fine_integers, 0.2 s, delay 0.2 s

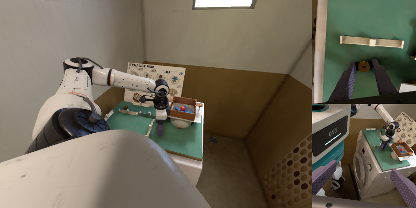R 335 -118 442, -26 77 -58, 92 38 8, 128. L 334 466 37, 0 0 -100, 45 89 0, 39. Base. Head 63 36. Camera 110 78 536, 37 72 -58, 89 -46 0
33462,-11848,44199,-12412,-19335,-7356,12800,33402,46584,3743,-7317,-30529,-21,3917,0,0,0,10947,6236

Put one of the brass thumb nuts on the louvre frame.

33461,-11847,44198,-12411,-19335,-7356,12800,33362,46563,3746,-7213,-30556,-10,17,-13,0,5,10942,6235
